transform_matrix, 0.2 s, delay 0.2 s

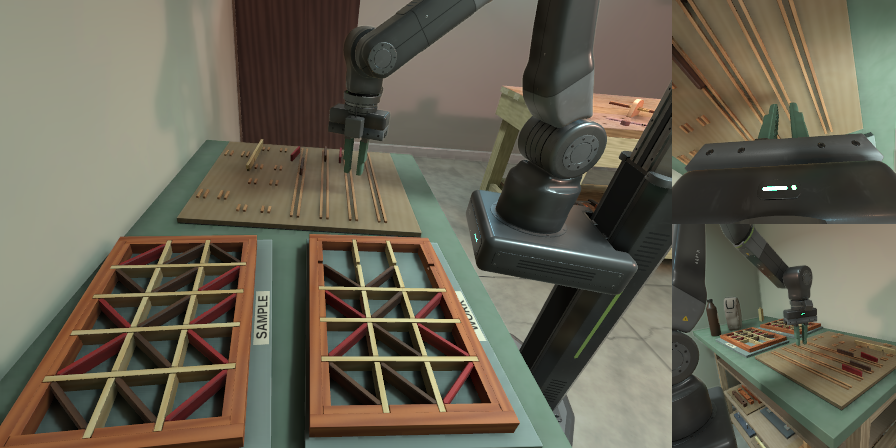R 468 97 73, -1 1 -100, -99 12 1, 16. Camera 388 796 368, 13 -84 -53, -98 -20 8
matrix: -0.120 -0.993 -0.005 0.468 -0.993 0.120 0.009 0.097 -0.009 0.006 -1.000 0.073; gripper: 0.016

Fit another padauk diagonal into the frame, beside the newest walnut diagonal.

matrix: 0.012 -1.000 0.000 0.500 -1.000 -0.012 -0.002 0.001 0.002 0.000 -1.000 0.073
